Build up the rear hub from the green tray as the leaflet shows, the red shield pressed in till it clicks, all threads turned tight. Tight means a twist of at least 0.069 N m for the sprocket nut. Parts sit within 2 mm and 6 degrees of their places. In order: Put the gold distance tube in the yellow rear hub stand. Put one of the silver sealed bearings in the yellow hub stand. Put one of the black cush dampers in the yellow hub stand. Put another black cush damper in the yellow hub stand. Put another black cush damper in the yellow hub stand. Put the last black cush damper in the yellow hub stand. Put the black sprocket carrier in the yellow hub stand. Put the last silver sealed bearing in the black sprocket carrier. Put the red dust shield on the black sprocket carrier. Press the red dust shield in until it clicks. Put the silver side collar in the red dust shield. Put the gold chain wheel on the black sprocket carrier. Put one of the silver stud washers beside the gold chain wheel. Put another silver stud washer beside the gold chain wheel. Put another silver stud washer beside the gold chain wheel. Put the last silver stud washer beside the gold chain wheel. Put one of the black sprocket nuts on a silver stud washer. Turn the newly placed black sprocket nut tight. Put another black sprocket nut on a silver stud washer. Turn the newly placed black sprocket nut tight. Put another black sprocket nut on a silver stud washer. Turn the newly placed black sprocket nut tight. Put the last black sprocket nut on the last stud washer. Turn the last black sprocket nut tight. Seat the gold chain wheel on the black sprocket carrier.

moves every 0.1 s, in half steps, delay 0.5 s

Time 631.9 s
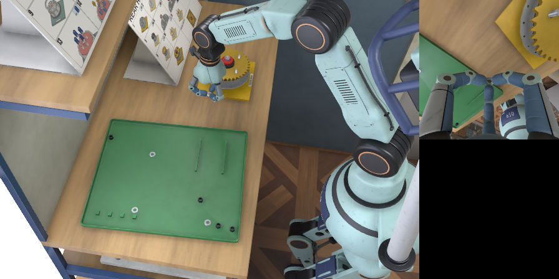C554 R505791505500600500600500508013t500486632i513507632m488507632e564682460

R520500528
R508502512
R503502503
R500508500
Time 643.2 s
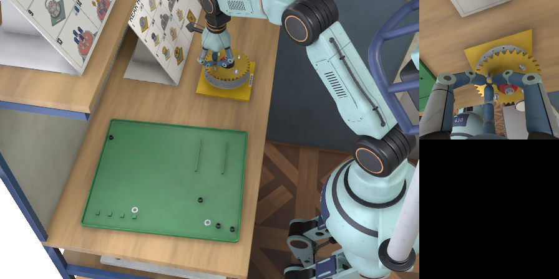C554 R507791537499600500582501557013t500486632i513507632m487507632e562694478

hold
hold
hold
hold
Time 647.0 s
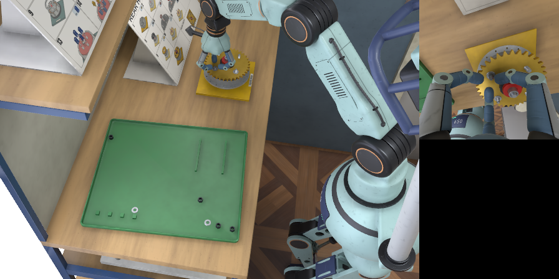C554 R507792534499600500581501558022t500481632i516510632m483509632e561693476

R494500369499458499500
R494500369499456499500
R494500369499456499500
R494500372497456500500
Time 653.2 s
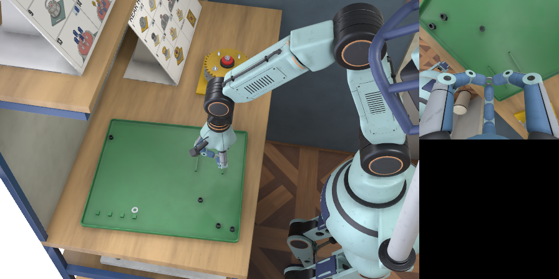C554 R509787445499600499471500596013t500486632i513507632m488507632e577670436

R524502636501510499500
R523502635503510500500
R523502635503508500500
R524502633501506499500
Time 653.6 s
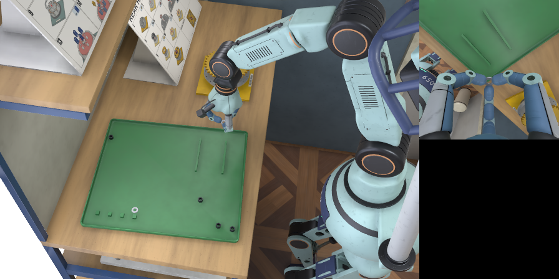C554 R514786475499600499478501598013t500486632i513507632m488507632e577671444

R523502635501506499500
R522500630503506500500
R521500617
R518500596503502500500
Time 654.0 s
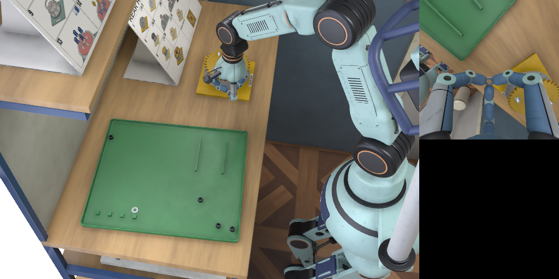C554 R519786504499600499485501599013t500486632i513507632m488507632e574675457

R513502566
R507504542503502500500
R502512517
R501522504500500500500
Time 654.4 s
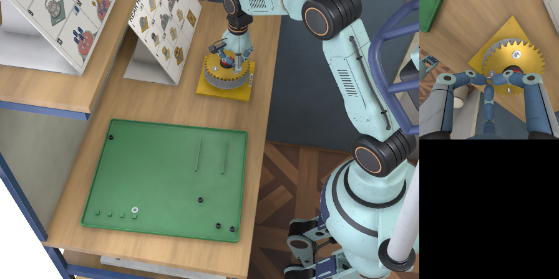C554 R523786534499600499490501599013t500486632i513507632m488507632e571684472

R500528500500500500500
R500528500
R499516499
R499504499
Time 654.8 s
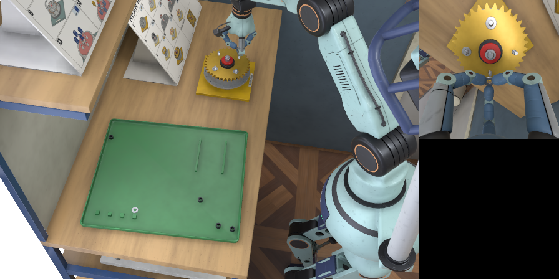C554 R526787550499600500491500600013t500486632i513507632m488507632e570690482

hold
hold
hold
hold
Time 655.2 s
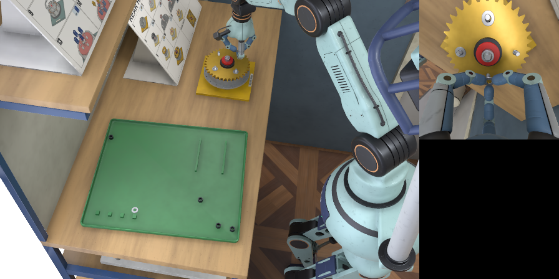C554 R526792550499600500492500600013t500486632i513507632m488507632e569692484

hold
R503500500
R504502502
R504502502
R504504502
R503504500
R501508499
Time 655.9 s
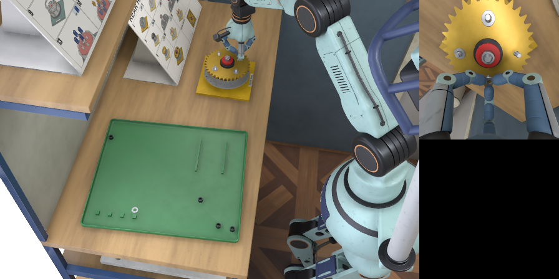C554 R526793550499600500491499600013t500486632i513507632m488507632e569693484

R500514500
R500518500
R500514500
R500510500
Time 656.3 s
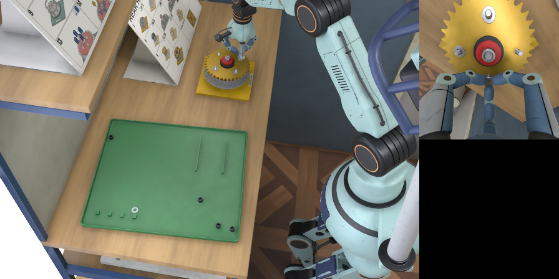C554 R527793550499600501492499600013t500486632i513507632m488507632e570693484

hold
hold
hold
Rt500501499i498499499m502499499
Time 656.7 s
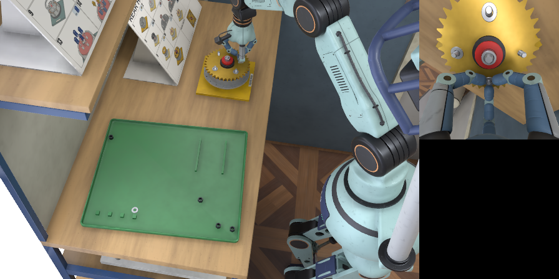C554 R527796550499600500492500600013t500486632i513507632m488507632e569693485

Rt500501500i499500500m501500500
Rt500498500i502501500m498501500
Rt500496500i503502500m497502500
hold
Rm497501500
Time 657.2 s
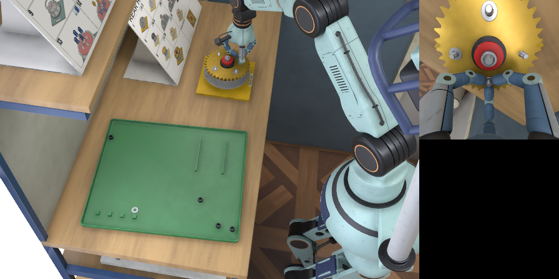C554 R527797550499600500492499600013t500486632i513507632m488507632e569694485

hold
Rt500499500m499501500
hold
hold
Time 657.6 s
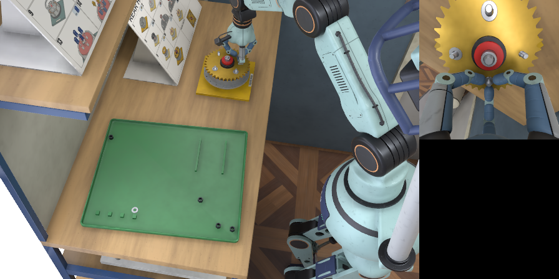C554 R527797550499600500492499600017t500483632i514508632m486508632e569694485

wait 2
R499482499
R499464496i501500501m499500501
R494456481
R488456462
R478472436
R470490412499498499500
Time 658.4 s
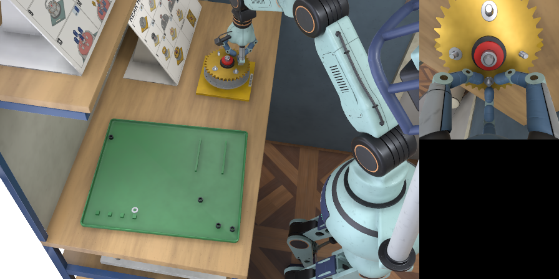C554 R527797550499600500492499600021t500481632i516509632m484510632e569694485

R463498394499496499500
R457500385
R455500382499498501500
R452500382499496501500
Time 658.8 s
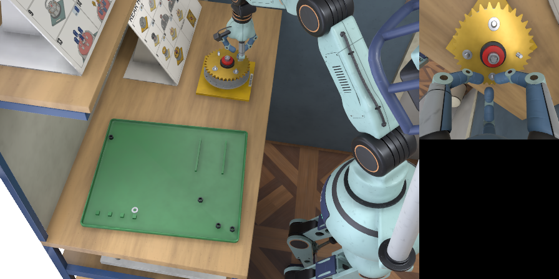C554 R526789546499600501492499600022t500481632i516509633m483510633e570689480

R448500383499496499500
R448500386499496499500
R445500386499494501500
R443500387499494501500
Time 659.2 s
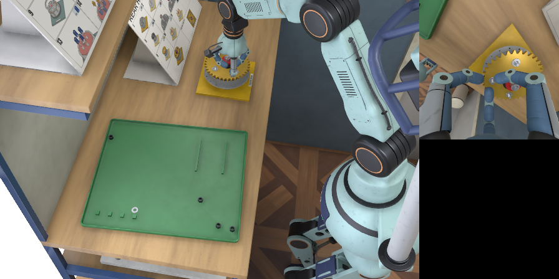C554 R518787524500600501490499599022t500481632i517509633m483510633e570682467

R443498390499494501500
R440500390497494500500
R436500391497494500500
R434500393500494500500
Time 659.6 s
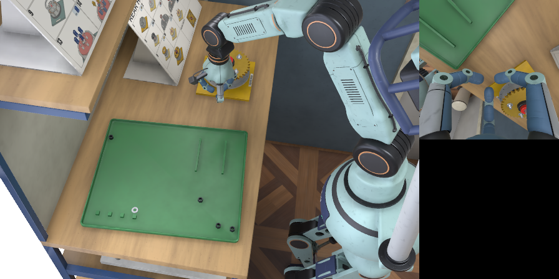C554 R508787497500600501487499599022t500481632i517509633m483510633e568678455

R433500391500494500500
R432500392499494501500
R429500395
R428500398499496501500
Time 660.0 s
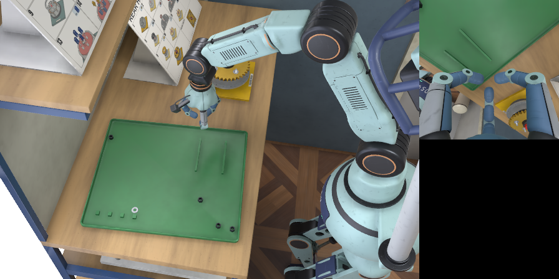C554 R495787472500600500482500598022t500481632i517509633m483510633e565678446

R426500398
R425502400499498501500
R433504412499498501500
R445510431
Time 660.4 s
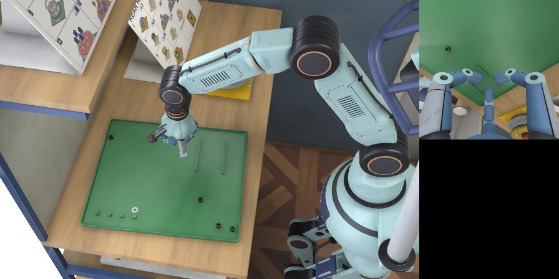C554 R481787447500600501478499597022t500481632i517509633m483510633e557682438

R462526454499498501500
R476548473
R489564488
R497570497
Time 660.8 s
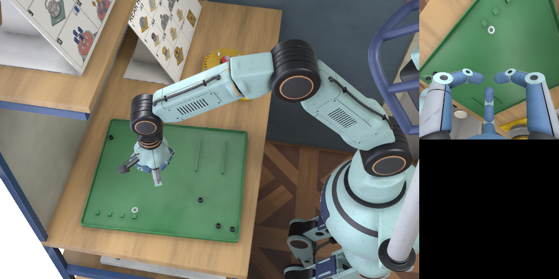C554 R465787424500600500476500597022t500481632i517509633m483510633e546691430

R500554500
R501534501
R501516501
hold
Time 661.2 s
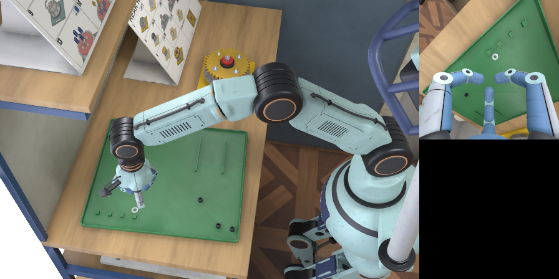C554 R457793413500600500474500597022t500481632i517509633m483510633e538701424

hold
hold
hold
hold
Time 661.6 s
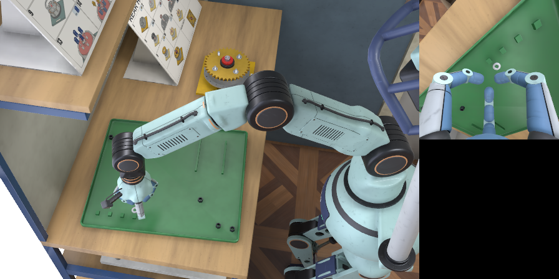C554 R456805412500600500474500597022t500481632i517509633m483510633e535706424

hold
R500504500
R500512500
R500522500
R500530500
R500534500
R500534500
R500526500
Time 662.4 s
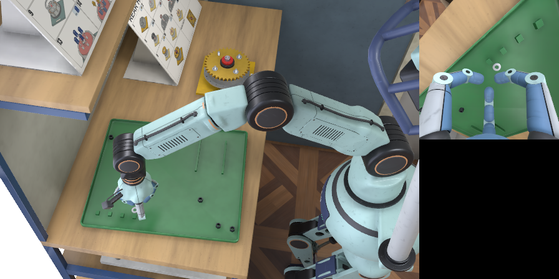C554 R456806412500600500474500597022t500481632i517509633m483510633e534706424

R500518500
R503508500
R508506501i501501501
R514504498i502502502
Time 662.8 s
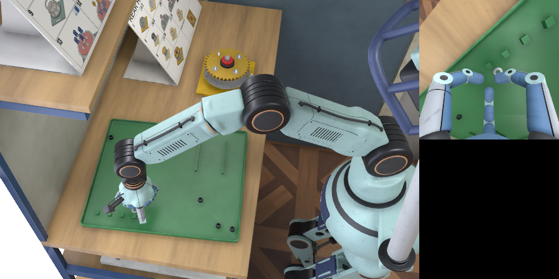C554 R456812412500600500474500597022t500481632i517509633m483510633e533709424

R519504497
R514504498i503502503
R509504498i503502503
R504500499
